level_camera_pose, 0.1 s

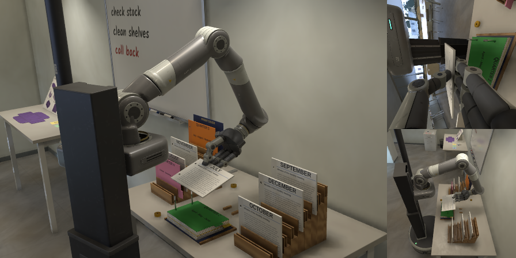R 18 631 1651, -73 47 -50, 39 88 27, 0, tips 0 -11 175, 30 9 189, 0 11 189, -30 12 189. Base. Camera 861, -2 28 96, 100 6 0
R505658663427547450539588527000t500500500i500500500m500500500r500500500 B500500500

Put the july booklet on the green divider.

R502668665422535447529594520000t500509496i500496499m500496499r500494499
